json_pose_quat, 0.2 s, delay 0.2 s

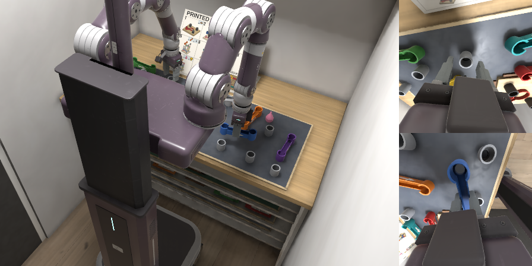R 313 -226 94, 0 0 -100, -97 -23 0, 20. L 526 190 66, 0 0 -100, -34 -94 0, 56. Base. Camera -679 -491 1111, 64 27 -72, 45 -89 6
{"right": {"position": [0.313, -0.226, 0.094], "rotation": [0.003, 0.783, -0.622, 0.000], "gripper": 0.020}, "left": {"position": [0.526, 0.190, 0.066], "rotation": [0.001, 0.985, -0.170, -0.002], "gripper": 0.056}, "base": [0.000, 0.000, 0.000]}

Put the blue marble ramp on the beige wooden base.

{"right": {"position": [0.306, -0.188, 0.101], "rotation": [0.004, 0.919, -0.394, -0.003], "gripper": 0.000}}
